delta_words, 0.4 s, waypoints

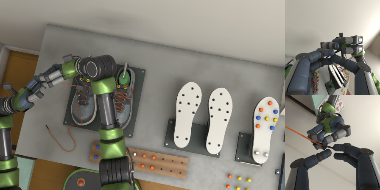R -361 1066 202, -95 14 -27, 6 -79 -62, 3, tips 0 -11 130, 12 10 131, -12 9 130. L -345 1093 199, 80 -15 58, 32 -71 -62, 0, tips 0 4 129, 12 -5 131, -12 -3 130. Base. Camera 1452, -1 99 13, 100 1 0

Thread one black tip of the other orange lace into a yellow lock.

R right 35 down 1 away 9 tipnear 4 cw 4 tipleft 2 open 1t500499500i500499500m500500500 L left 14 down 11 near 6 tipaway 7 ccw 6 tipleft 6t500498499i500503497m500503498 B500500500
